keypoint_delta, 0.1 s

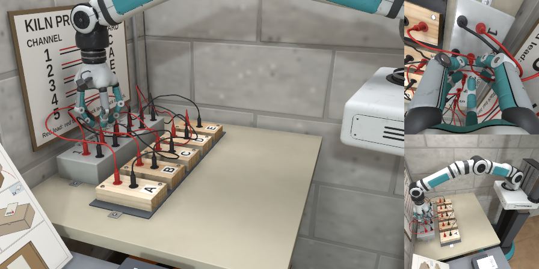R -267 338 943, -2 100 1, -54 -2 84, 35, tips 0 -26 147, 24 -8 146, 15 20 146, -15 20 146, -24 -8 146. Base. Camera 468, 0 38 93, 100 0 0

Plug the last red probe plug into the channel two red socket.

R503456499492501505497499498t500500500i500500500m501500500r500501500l501500500 B500500500
